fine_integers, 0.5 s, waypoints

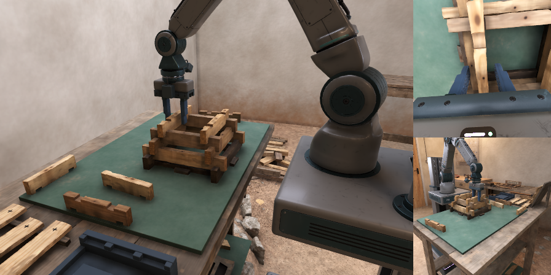R 531 -22 131, -1 0 -100, -100 -7 1, 44. Base. Camera 88 676 423, 40 -83 -40, -90 -43 -2
53072,-2200,13117,22903,-21435,-72,4360,0,0,0

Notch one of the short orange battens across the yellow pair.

53082,-5386,17414,24514,-19620,-83,4360,8,0,2
